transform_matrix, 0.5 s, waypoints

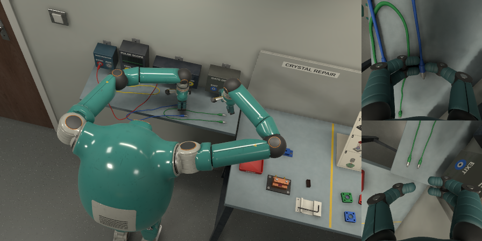R 414 -344 144, 29 0 -96, 81 53 24, 22, tips 0 -20 130, 12 19 130, -12 19 131. L 450 -128 -1, -1 0 -100, 97 26 -1, 8, tips 0 14 129, 12 -11 130, -12 -11 131. Base. Camera -660 -280 1650, 52 7 -85, 22 -97 6
right matrix: -0.507 0.812 0.288 0.414 0.848 0.530 0.001 -0.344 -0.151 0.244 -0.958 0.144; gripper: 0.022; thumb: 0.000 -0.020 0.130; index: 0.012 0.019 0.130; middle: -0.012 0.019 0.131
left matrix: -0.260 0.966 -0.006 0.450 0.966 0.260 -0.005 -0.128 -0.003 -0.007 -1.000 -0.001; gripper: 0.008; thumb: 0.000 0.014 0.129; index: 0.012 -0.011 0.130; middle: -0.012 -0.011 0.131
base: 0.000 0.000 0.000

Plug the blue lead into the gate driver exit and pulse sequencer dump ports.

right matrix: -0.507 0.812 0.287 0.415 0.848 0.529 0.001 -0.345 -0.151 0.244 -0.958 0.144; middle: -0.012 0.019 0.130
left matrix: -0.261 0.965 -0.006 0.451 0.965 0.261 -0.004 -0.127 -0.002 -0.007 -1.000 -0.003; gripper: 0.000; thumb: 0.000 -0.010 0.112; index: 0.012 0.009 0.117; middle: -0.012 0.009 0.117
